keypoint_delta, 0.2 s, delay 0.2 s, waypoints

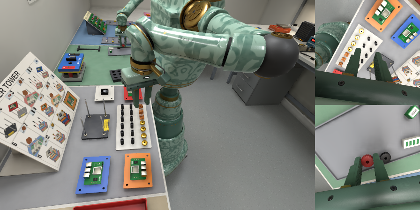R -229 577 1384, 0 100 0, -100 0 -8, 23. L -20 363 430, 0 100 1, -87 0 -49, 28. Base. Camera 1488, 6 65 76, 100 -9 0

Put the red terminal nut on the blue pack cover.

R475490453490500502511500497 L499500498500501503500501503 B500500500
